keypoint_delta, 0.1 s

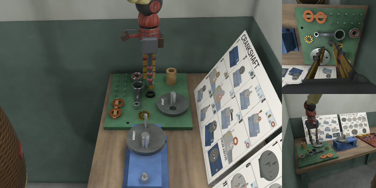R 5 631 848, -2 100 -1, -3 1 100, 31. Camera 743, -3 64 77, 100 4 0

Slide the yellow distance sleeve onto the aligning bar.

R503523541501501502502500502
